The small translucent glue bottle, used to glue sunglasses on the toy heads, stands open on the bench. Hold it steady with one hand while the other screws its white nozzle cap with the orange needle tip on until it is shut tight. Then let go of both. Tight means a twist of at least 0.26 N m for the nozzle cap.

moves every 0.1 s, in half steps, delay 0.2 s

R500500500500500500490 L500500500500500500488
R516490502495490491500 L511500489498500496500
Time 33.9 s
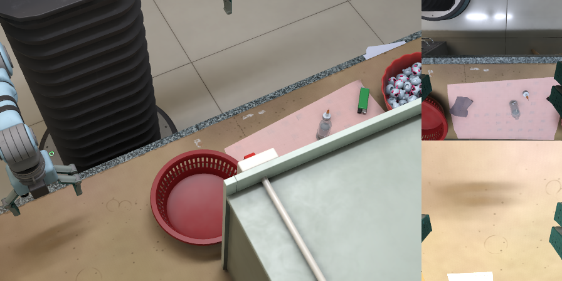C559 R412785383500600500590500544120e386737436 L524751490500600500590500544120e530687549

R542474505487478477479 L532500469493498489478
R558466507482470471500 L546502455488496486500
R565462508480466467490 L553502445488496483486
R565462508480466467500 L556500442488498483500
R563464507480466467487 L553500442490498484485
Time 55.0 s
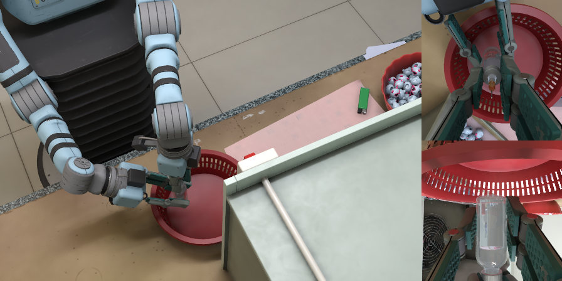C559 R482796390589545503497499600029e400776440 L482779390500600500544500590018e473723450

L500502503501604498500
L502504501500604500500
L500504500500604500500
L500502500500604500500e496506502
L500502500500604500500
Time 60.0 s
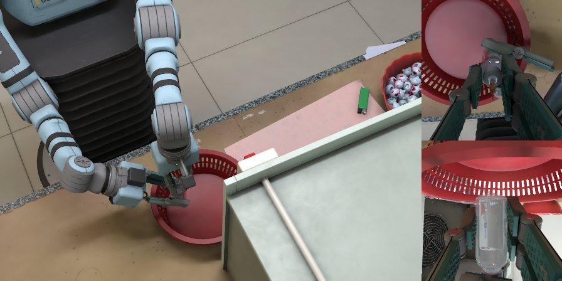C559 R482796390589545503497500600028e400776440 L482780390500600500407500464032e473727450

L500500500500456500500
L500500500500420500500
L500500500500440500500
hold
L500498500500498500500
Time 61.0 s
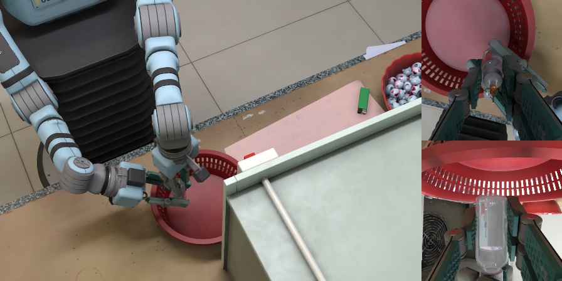C559 R482796390589545503497500600028e400776440 L482780390500600500429499430020e473726450

L499500502501528498500
L500500503500554500500
L500500503500554500500
L502500501500538500500
L502500501501528498500
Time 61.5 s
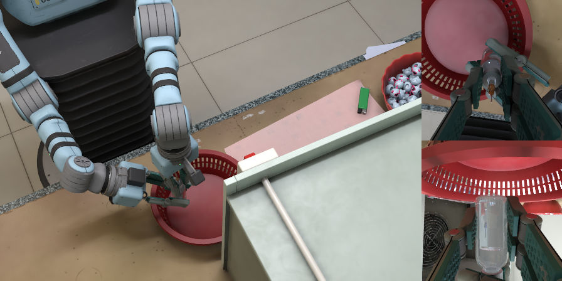C559 R482796390589546502498500600028e400777440 L482780390500600500414499449019e473727450

L502500501501518498500
L499498502500510500500
hold
L502500501
hold
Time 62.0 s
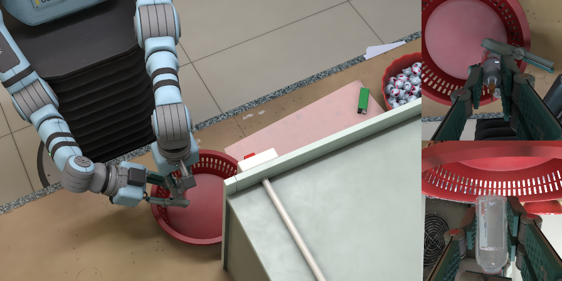C559 R482795390589545501499500600028e400777441 L482780390500600500407499463019e473727450

hold
R499498502500496500540
R499498502500496500540
R497500500500496500540
R499500502500498500531
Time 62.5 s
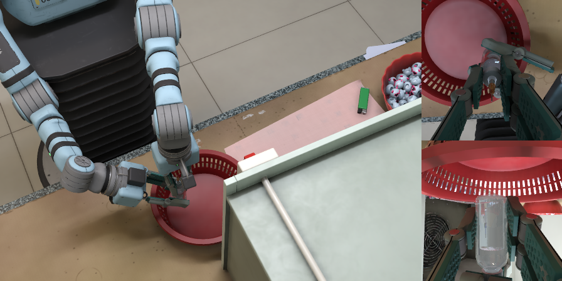C559 R482795390589546502498500600034e400776440 L482780390500600500407500464019e473726450

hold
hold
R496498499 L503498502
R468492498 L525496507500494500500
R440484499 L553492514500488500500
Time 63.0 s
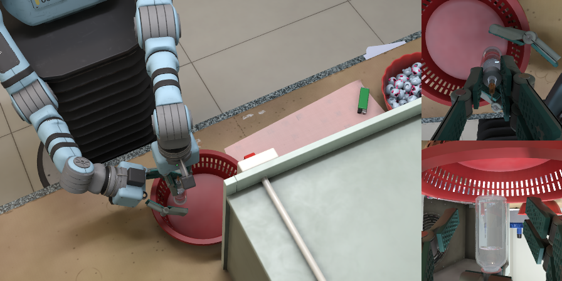C559 R482796390589546503497500600071e400776440 L482780390500600500406500465019e473727450

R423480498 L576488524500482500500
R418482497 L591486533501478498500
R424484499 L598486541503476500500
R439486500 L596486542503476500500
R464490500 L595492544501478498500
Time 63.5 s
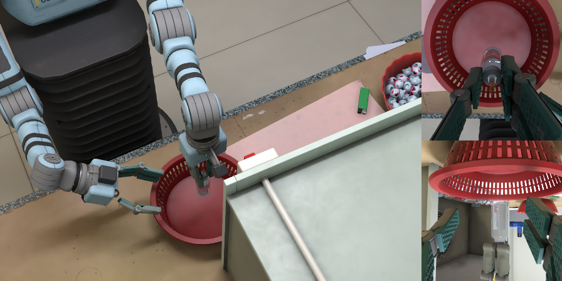C559 R463791390589546502498500600071e385783440 L501777396499600499413499451020e485732453

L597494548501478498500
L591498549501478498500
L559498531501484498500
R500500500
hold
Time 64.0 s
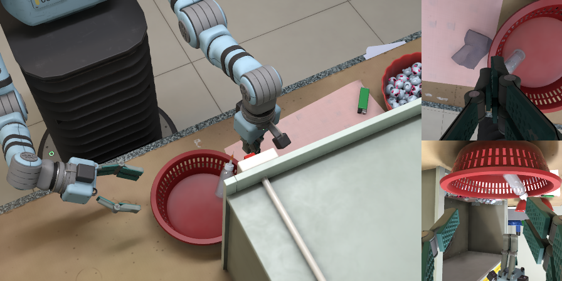C559 R457789390589546503497500600071e381783439 L526775408499600500425499434000e498733459

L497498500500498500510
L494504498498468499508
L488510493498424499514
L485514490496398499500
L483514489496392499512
